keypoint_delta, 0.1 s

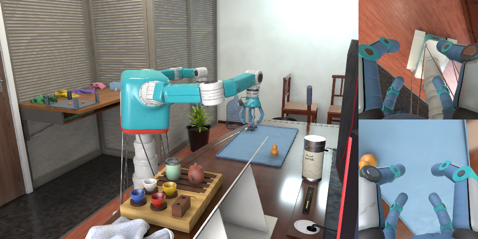R 334 418 1444, -1 100 1, 8 -1 100, 51, tips 0 -32 123, 32 0 123, 0 32 123, -32 0 123. L 130 456 2004, 0 100 1, 94 0 -34, 68, tips 0 41 123, 41 0 123, 0 -41 123, -41 0 123. Base. Camera 564, -1 26 96, 100 3 0

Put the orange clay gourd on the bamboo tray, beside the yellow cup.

R535522470502499494504499503t500500501i500500500m500500500r500500500 L500500500504500498496500501t500500500i500500500m500500500r500500500 B500500500
